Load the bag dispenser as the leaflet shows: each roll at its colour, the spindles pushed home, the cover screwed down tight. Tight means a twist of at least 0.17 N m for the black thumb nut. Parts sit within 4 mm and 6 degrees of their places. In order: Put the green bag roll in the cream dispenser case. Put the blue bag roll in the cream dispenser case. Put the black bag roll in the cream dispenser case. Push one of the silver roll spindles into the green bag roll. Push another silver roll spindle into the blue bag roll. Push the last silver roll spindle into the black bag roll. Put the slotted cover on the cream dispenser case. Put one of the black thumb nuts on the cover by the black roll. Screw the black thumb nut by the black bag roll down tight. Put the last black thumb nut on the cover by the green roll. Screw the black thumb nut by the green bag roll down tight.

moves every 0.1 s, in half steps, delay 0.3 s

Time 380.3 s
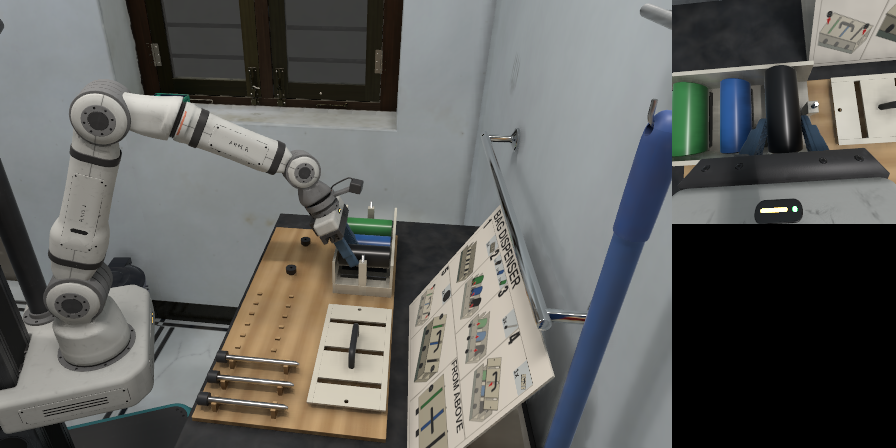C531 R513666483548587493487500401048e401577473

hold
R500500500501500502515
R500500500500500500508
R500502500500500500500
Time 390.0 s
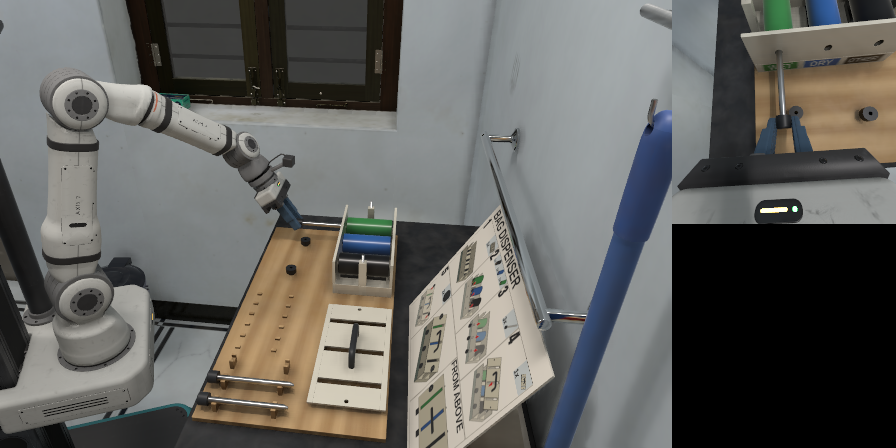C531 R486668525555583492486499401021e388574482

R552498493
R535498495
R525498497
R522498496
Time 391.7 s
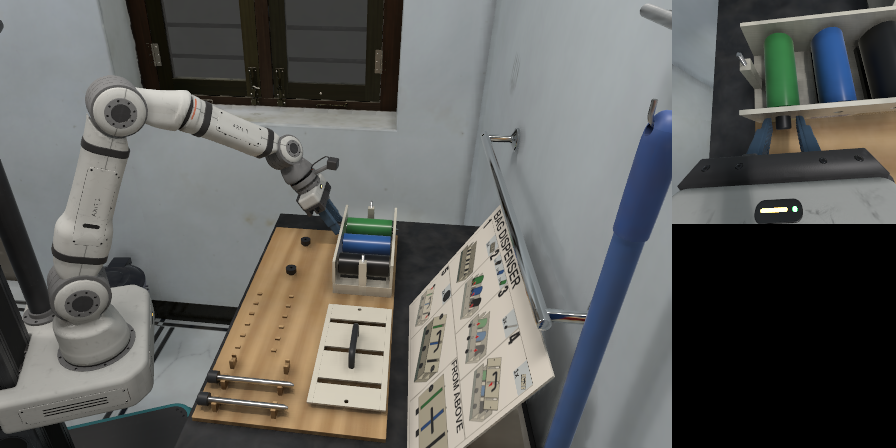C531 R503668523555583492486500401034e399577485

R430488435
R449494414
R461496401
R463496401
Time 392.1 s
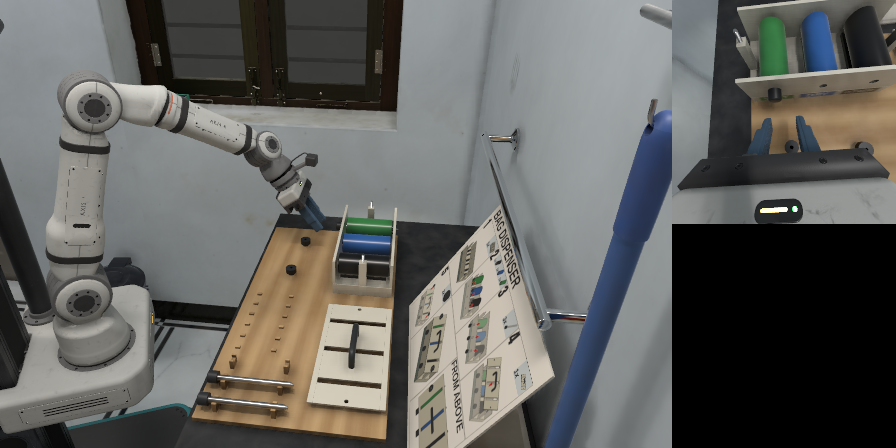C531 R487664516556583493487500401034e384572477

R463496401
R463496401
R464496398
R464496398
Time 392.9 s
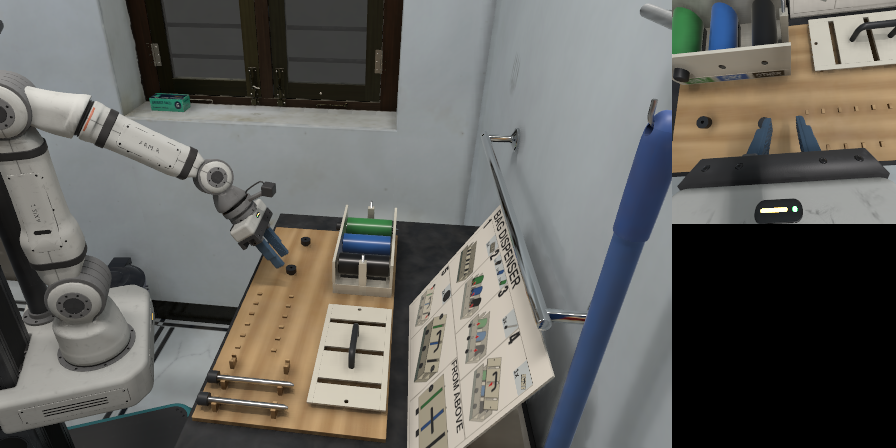C531 R471663475555583493487501401034e356571465

R464496398
R464498398
R464498398
R464498398
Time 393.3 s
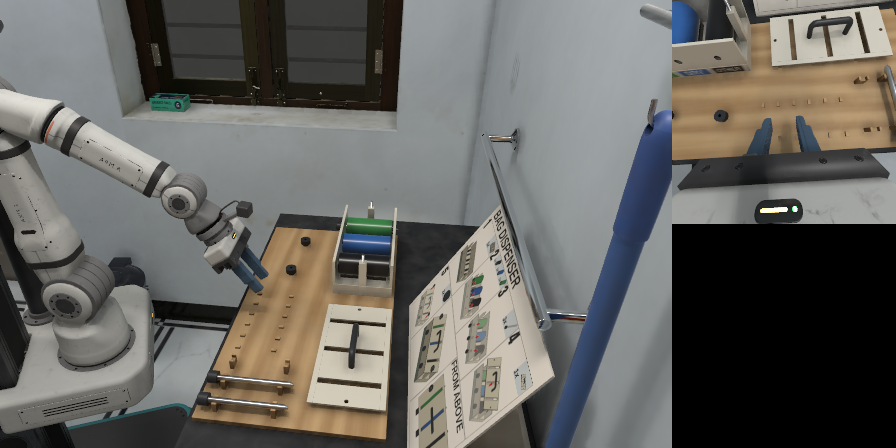C531 R463662454555583494487501401034e347572471

R463500396
R461502397
R463508401
R466516408
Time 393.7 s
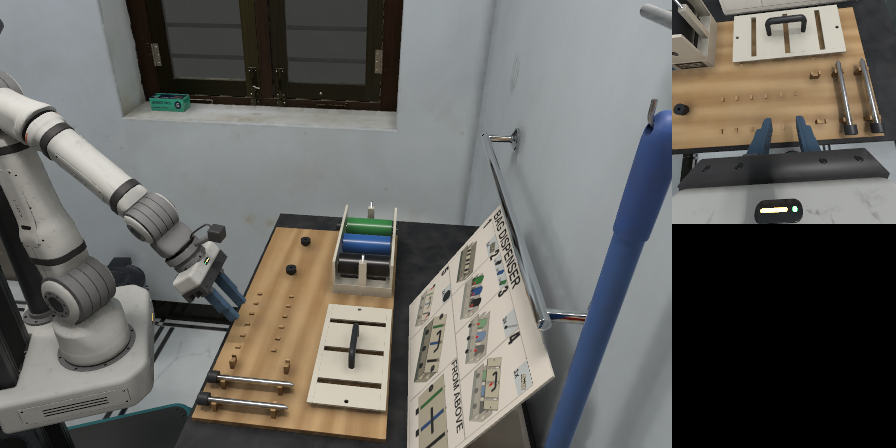C531 R454662432556583494487502401034e350572478

R479528435
R493532466
R500522487
R502510495498500501500
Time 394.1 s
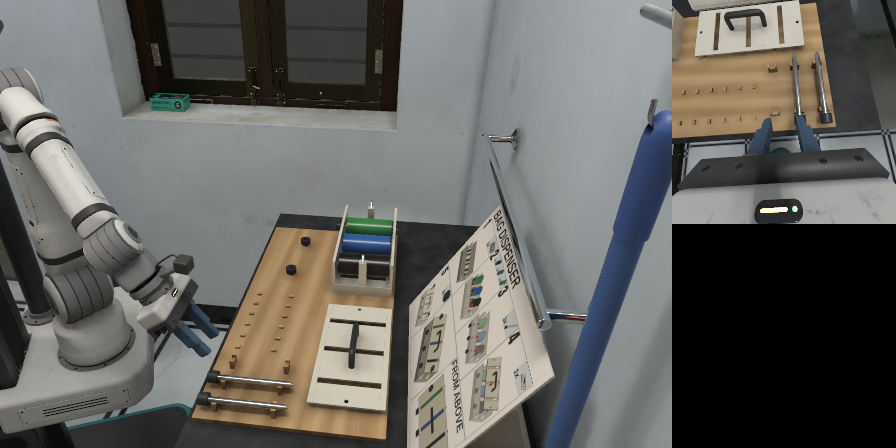C531 R446664412556583494487502401034e359571475

R502504499
hold
hold
hold
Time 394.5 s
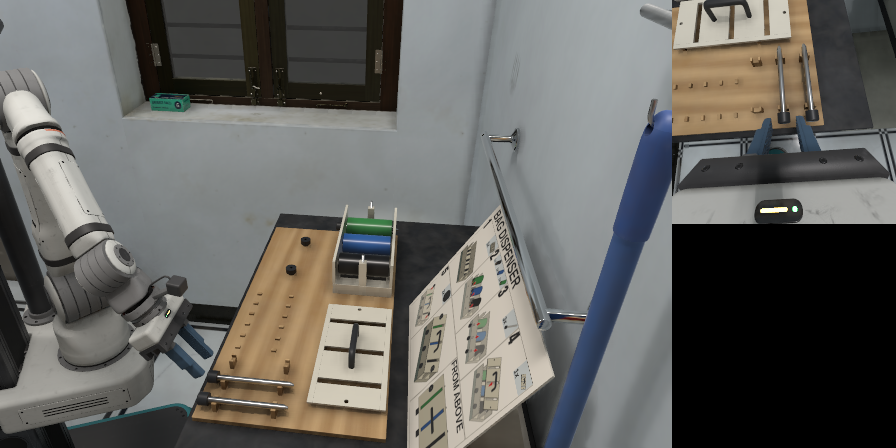C531 R446668410555583494487501401034e362571473

hold
R504516500
R511532499
R513538499
R511532499
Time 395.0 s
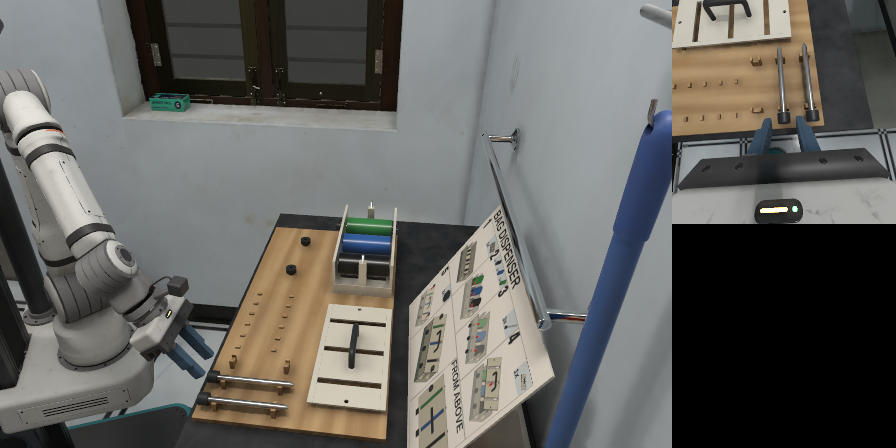C531 R447669410555583494487501401034e362571472

R504518500
hold
R500500500
R500500500
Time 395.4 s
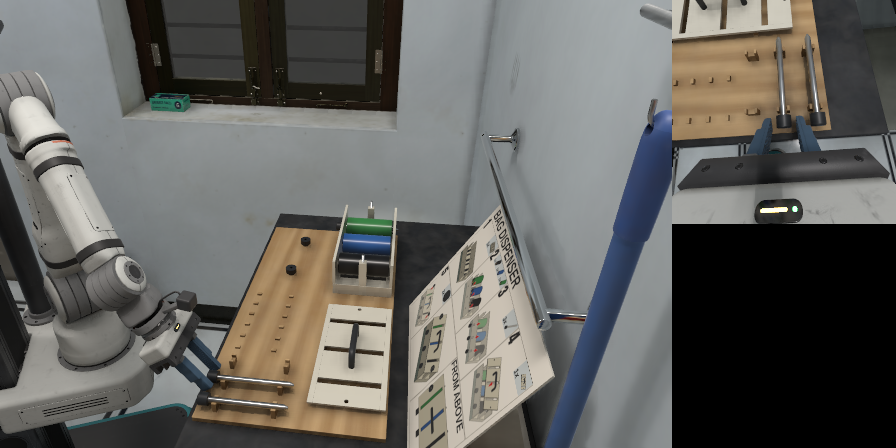C531 R449676410555583494487501401034e367570467

R500500500500500500476
hold
hold
hold
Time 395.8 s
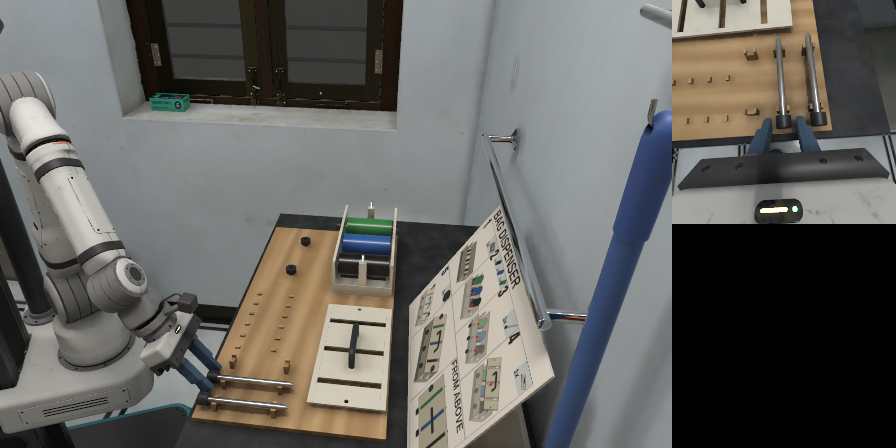C531 R449676410555583494487501401028e367570467

hold
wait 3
R501472502
R502446508
R506444541
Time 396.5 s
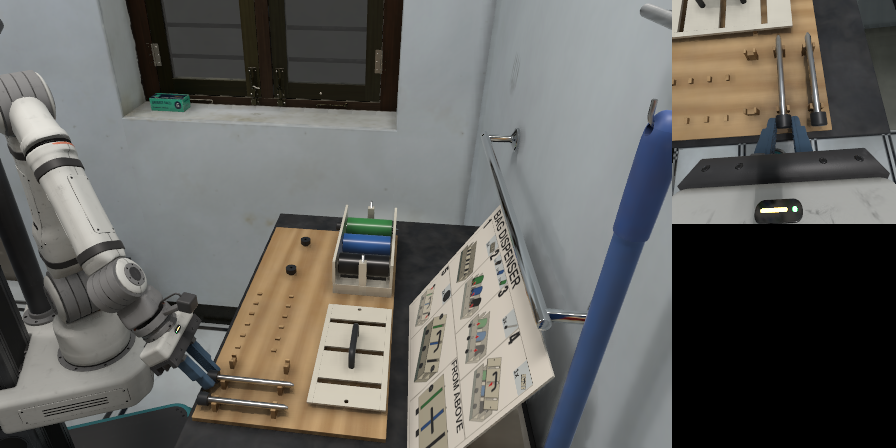C531 R449676410555583494487501401021e367570467

R514460577
R516480601
R517494607
R518502611
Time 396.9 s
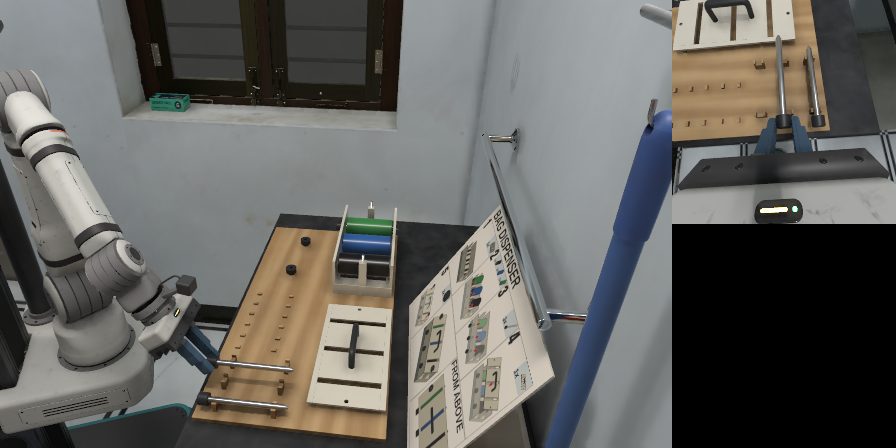C531 R450667415555583493487501401021e357571475

R519502612
R519502612
R519502612
R517504613
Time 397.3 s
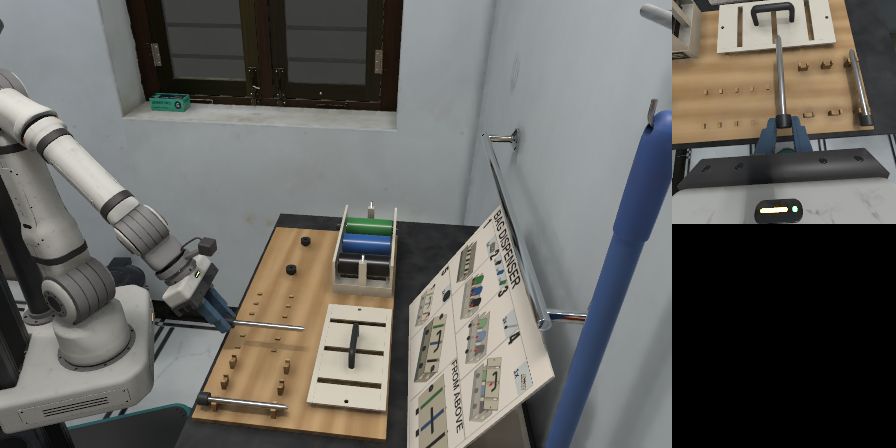C531 R454666438555583492487500401021e346573475

R517506613
R517506613
R516506616
R516506614
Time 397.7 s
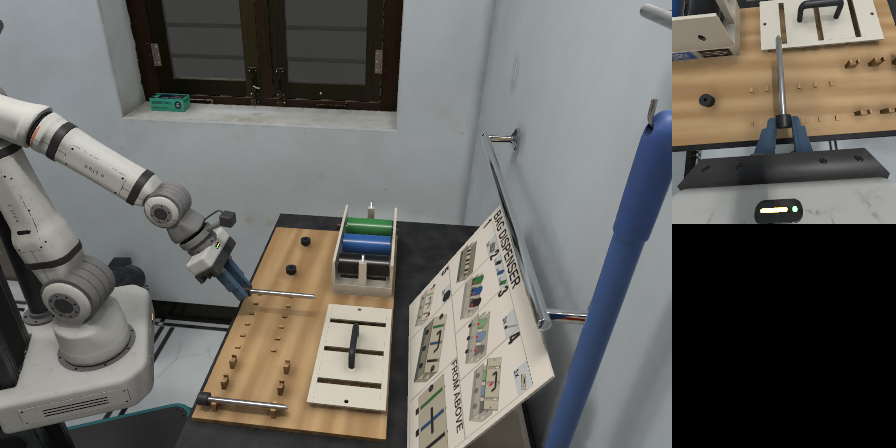C531 R458667465555583492486499401021e345573466

R517506611
R517506609
R516504605
R512504583
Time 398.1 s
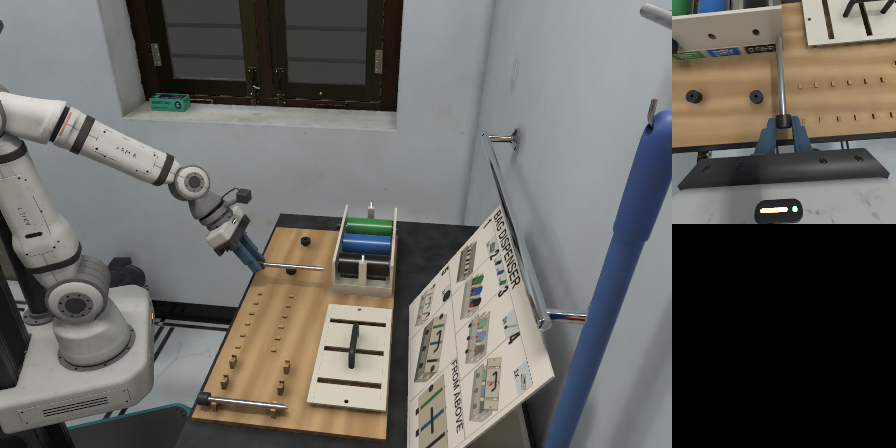C531 R462667489555583492486499401021e356571462

R508504556
R505502531
R502500514
R500500504
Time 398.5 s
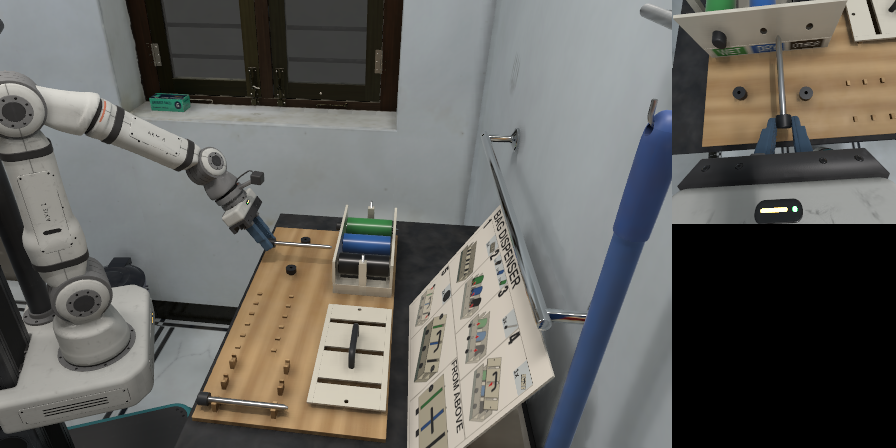C531 R465668505556583492486499401021e367570467

hold
hold
hold
hold
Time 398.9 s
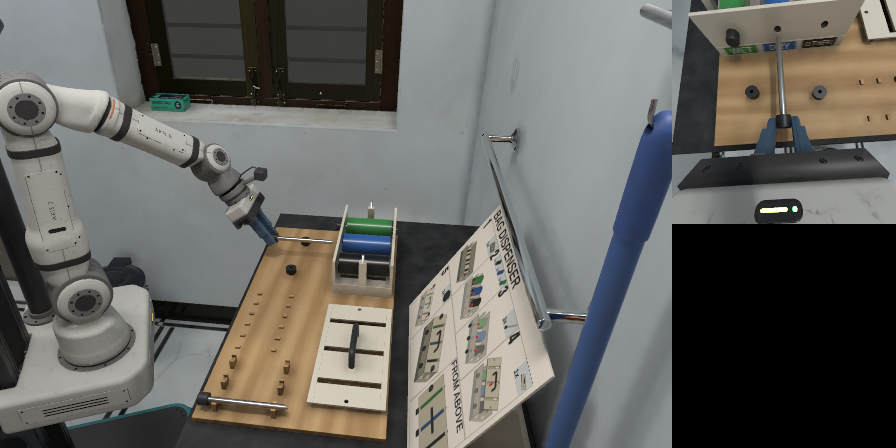C531 R465668508555583492487500401021e368570468

R512500497
R522500496
R529500495
R533498496500500500500
R548498495
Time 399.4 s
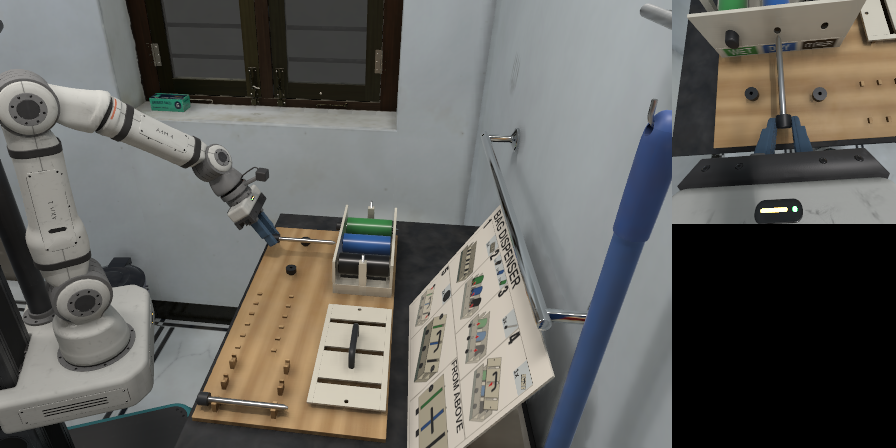C531 R468668508555583492487499401021e370571469

R565500492
R577500491
R584500490
R579500490
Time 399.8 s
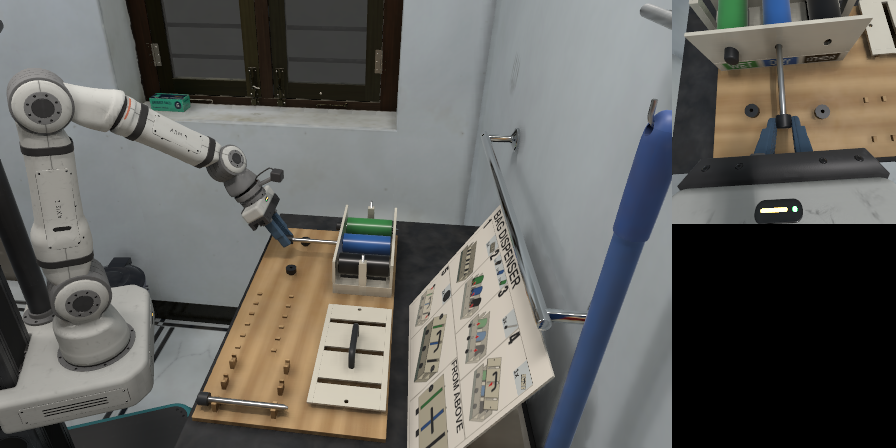C531 R478668506555583492487499401021e377571472

R571500491
R552500493
R538500496
R527498496
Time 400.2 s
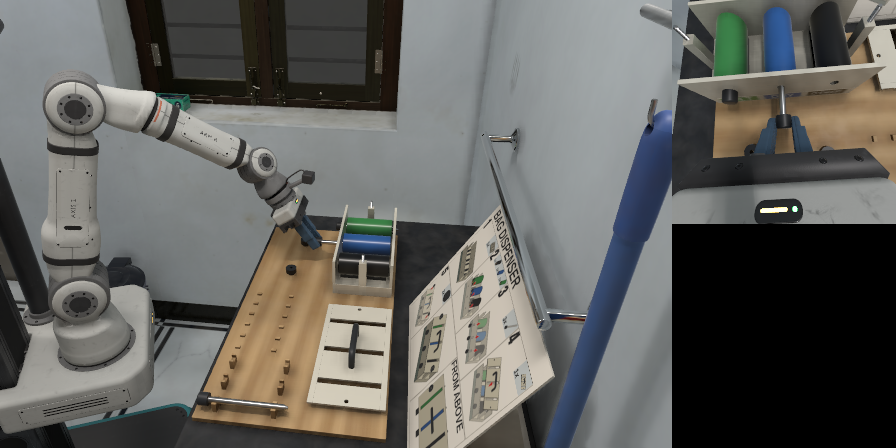C531 R497668504555583492487500401021e389573476

R523498498
R513500499
hold
hold
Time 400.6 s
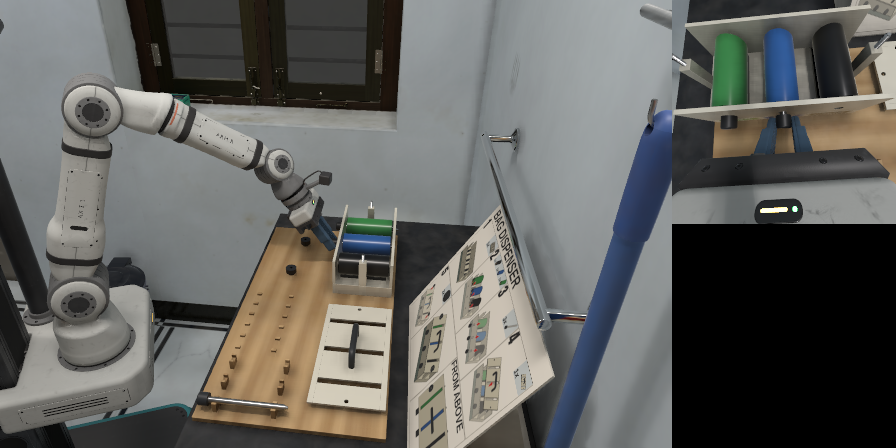C531 R502668503555583492487500401021e394575478

R504500500500500500514
R504500500500500500513
hold
hold
hold
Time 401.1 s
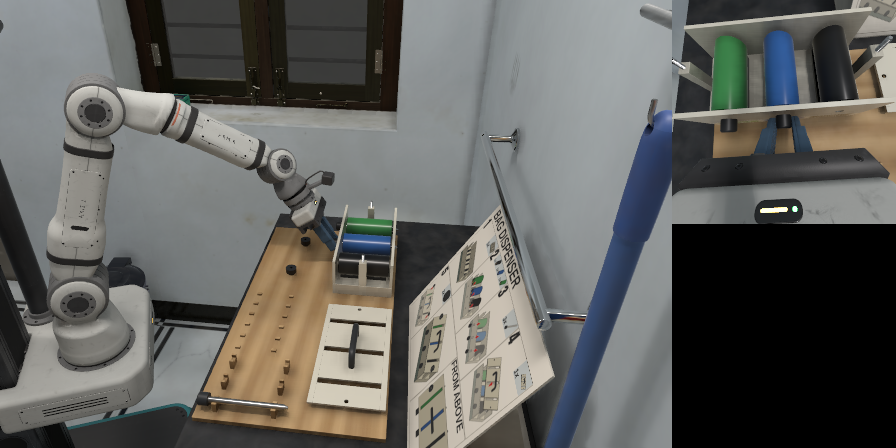C531 R502668503554584492487499401030e394575478

R502500499
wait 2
R475492503
R446486503
R421480486
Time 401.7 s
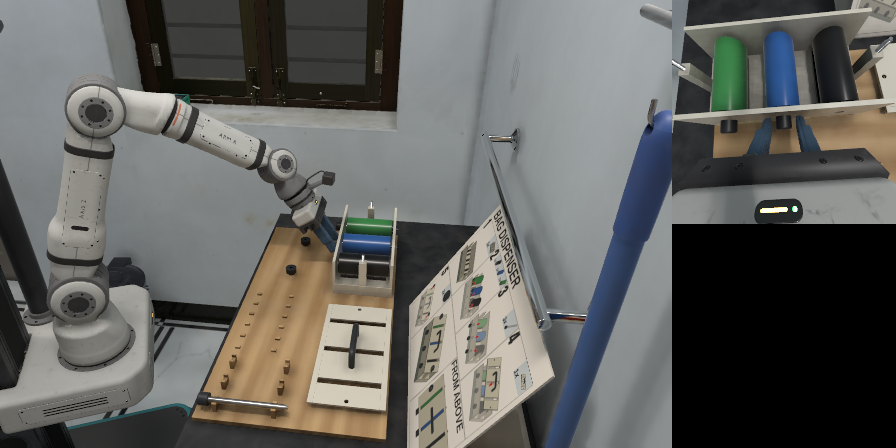C531 R502668503554584492486499401034e394575478

R416482462
R430488431500500500500
R449492409
R459496398500500500500
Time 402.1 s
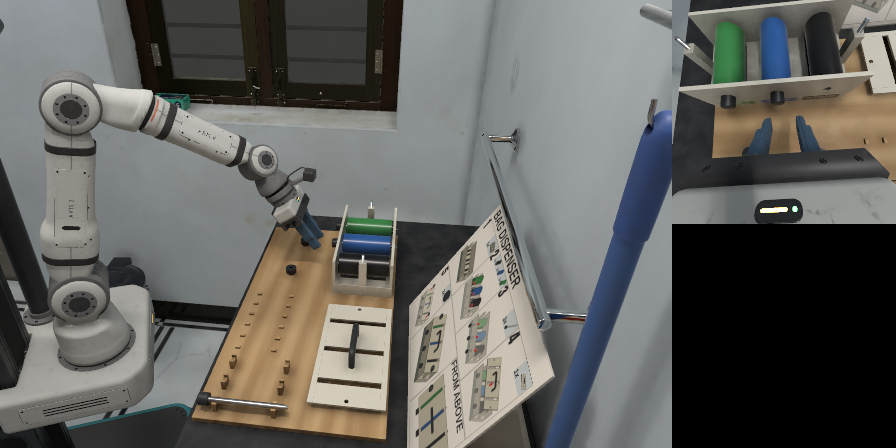C531 R488665500555583492487500401034e380572473

R461496397
R461496397
R461496397
R458496396
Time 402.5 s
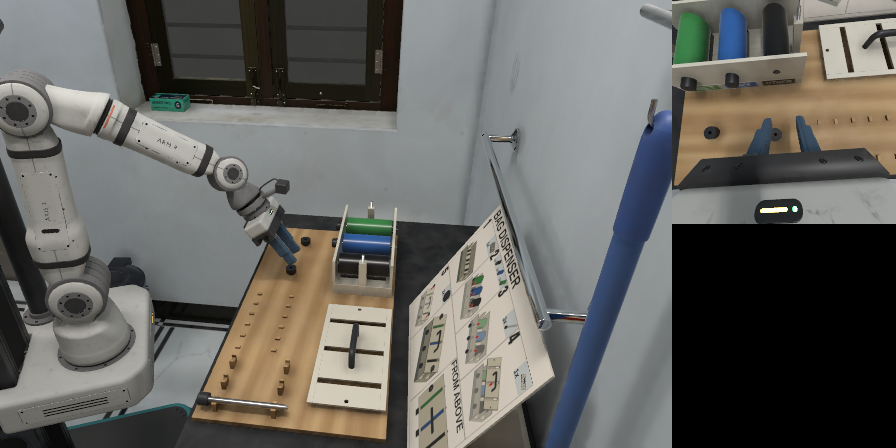C531 R477664479555583493487500401034e365570467

R460496395
R460496395
R460496395
R460496395498502501500
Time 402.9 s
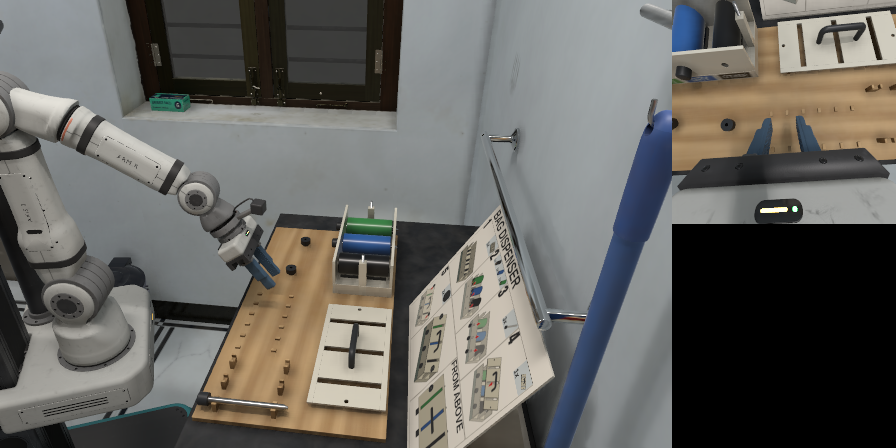C531 R468663457555583494487501401034e354571468

R460498395
R460498395
R459498393
R459500393
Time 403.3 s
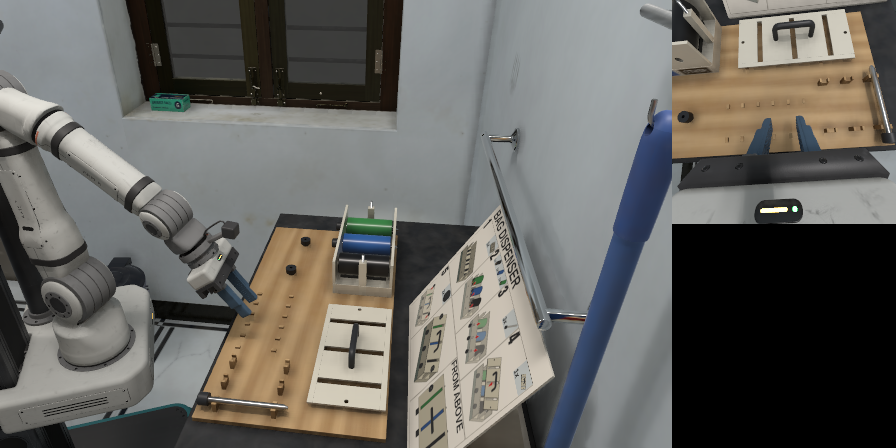C531 R459662435555583494487501401034e351572474

R460502395
R459508398
R462516405
R478526433
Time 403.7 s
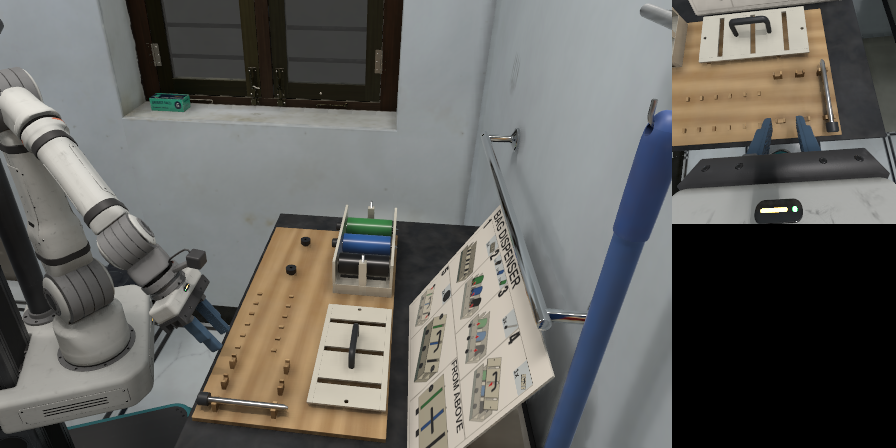C531 R450662413555583494487501401034e359571475

R494532463
R501524484
hold
R499502498
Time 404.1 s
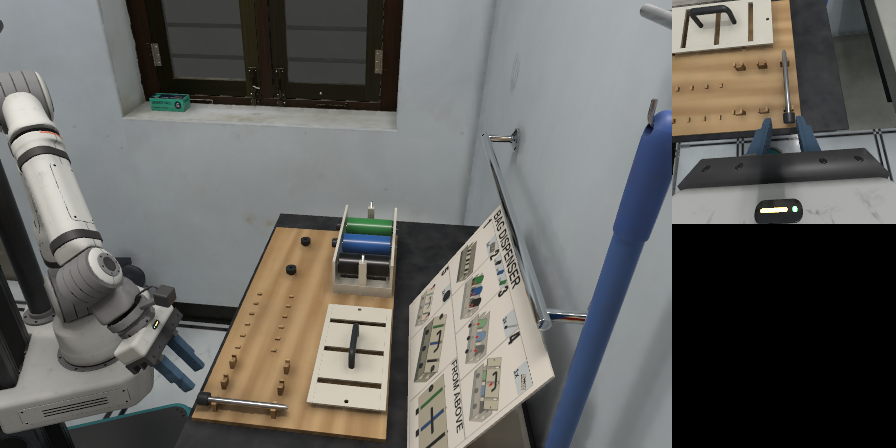C531 R445667399555583494487501401034e366570468

hold
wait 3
R506516499
R511532499
R513538499
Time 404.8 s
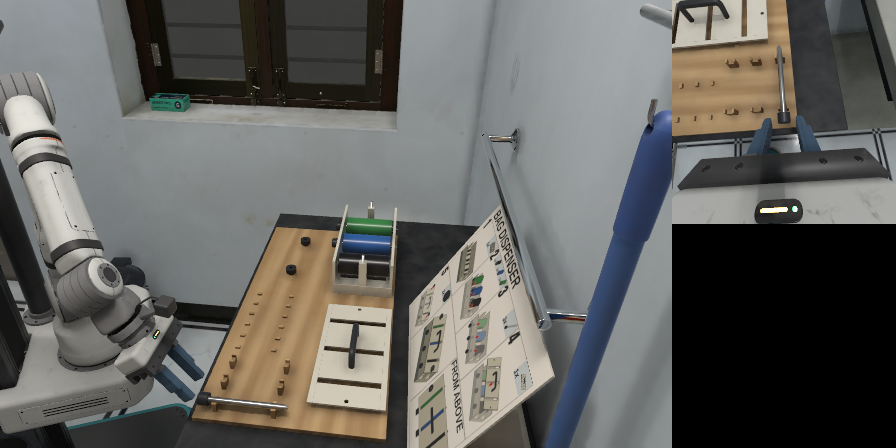C531 R445668398555583493487501401034e367570466

R510532498
R504520500
hold
hold
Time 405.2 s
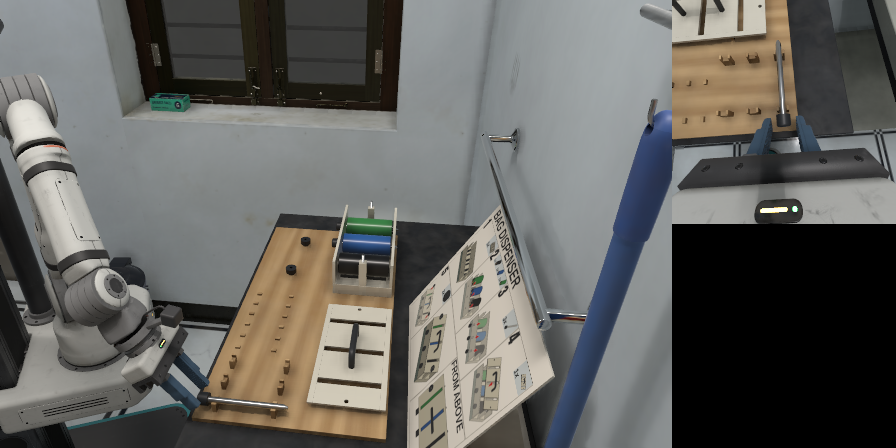C531 R447675398555583494487501401034e371571461

hold
R502500499500500500476
hold
R500500500
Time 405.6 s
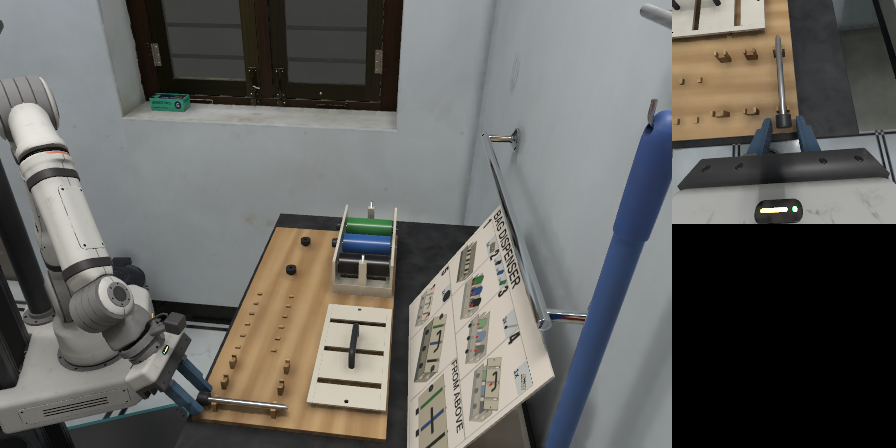C531 R447676398555583493487501401034e371571461

hold
hold
hold
hold
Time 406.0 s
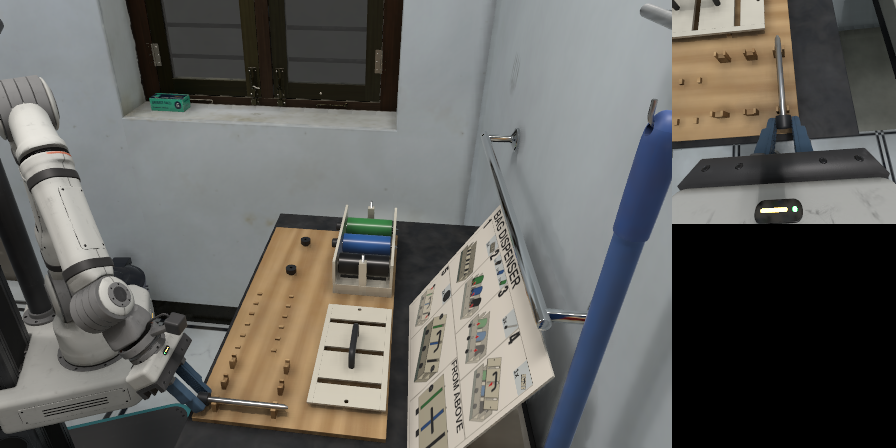C531 R447676398555583493487501401021e371571461

hold
R500474500
R501450506
R506446537
R512456567
R515474590
R515494599
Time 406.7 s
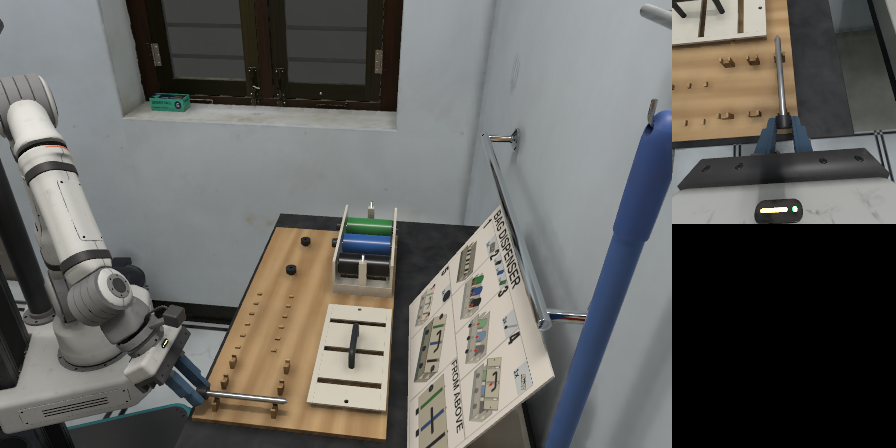C531 R448669401555583493487501401021e367570467

R517502602
R517502602
R517502602
R518504604
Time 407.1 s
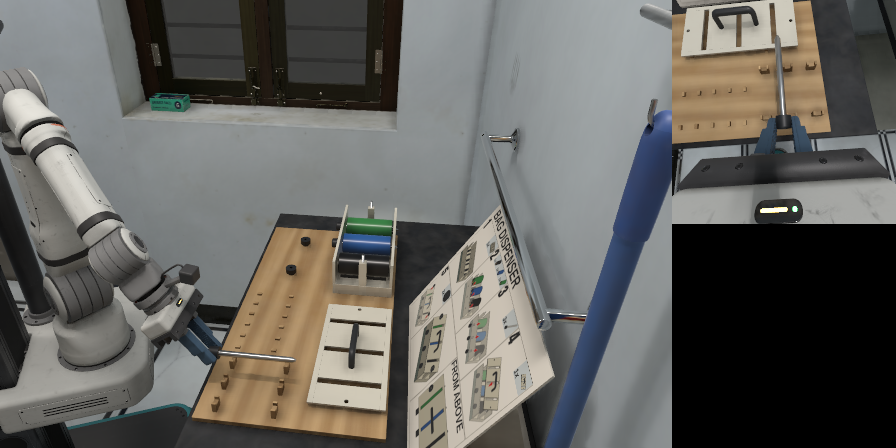C531 R451666418555583493486500401021e356571476

R516504605
R516502605
R518502606
R518504606
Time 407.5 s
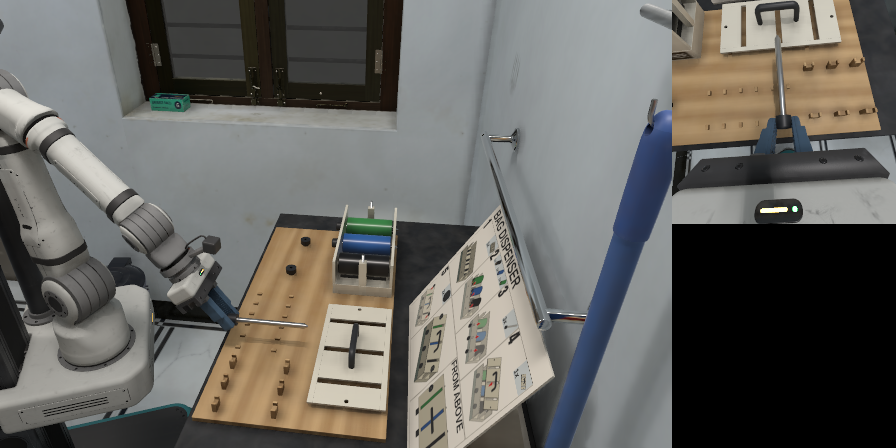C531 R455667440555583492486500401021e346573474

R517504607
R516504605
R515506603
R515506599
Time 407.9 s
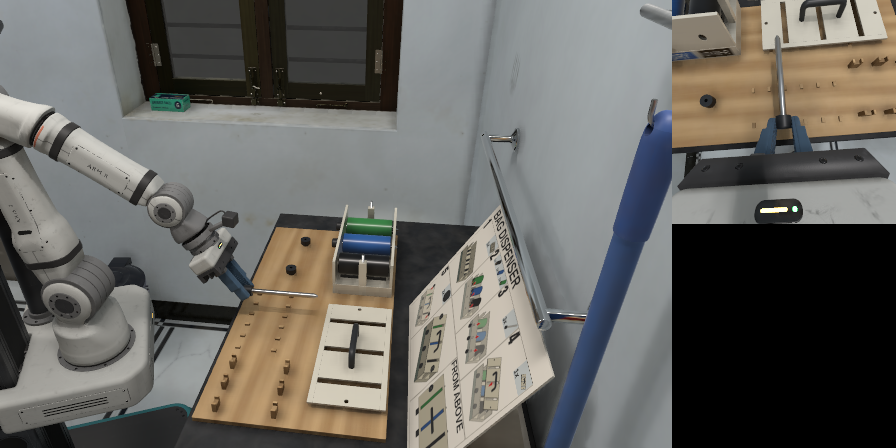C531 R458667462555583491486499401021e346573466

R512504578
R509502553
R506502526
R503502512
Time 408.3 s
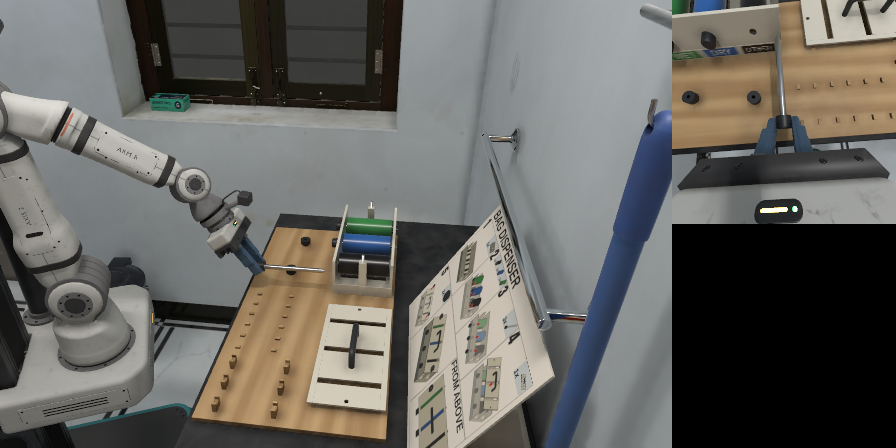C531 R462668484555583491486499401021e355571463

hold
hold
hold
hold
